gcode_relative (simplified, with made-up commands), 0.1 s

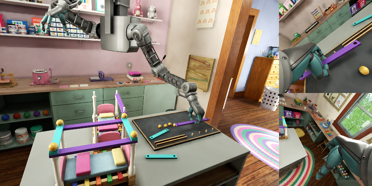R 544 49 517, 0 0 -100, 100 0 0, 96, tips 15 -12 123, 21 106 124, 4 106 125, -13 107 122. L 150 762 52, 2 3 -100, -55 -83 -4, 7, tips 18 -31 106, 18 -62 108, 6 -44 64, -10 -41 57. Base. Camera 1006 909 507, -79 -51 -34, -56 82 6

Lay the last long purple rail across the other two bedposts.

T2 G91 G1 X13.9 Y-11.9 Z14.8 A0.2 B-0.1 C-2.7 S0.0
